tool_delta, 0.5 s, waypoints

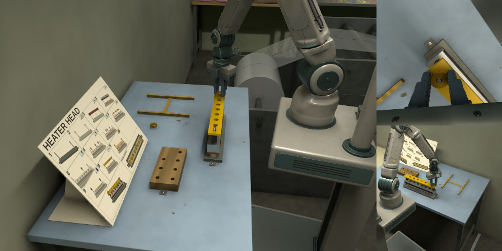R 123 569 1142, -1 100 1, 71 1 -70, 24. Base. Camera 702, 0 54 84, 100 1 0

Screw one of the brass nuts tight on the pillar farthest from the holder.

R500499500499501632496 B500500500
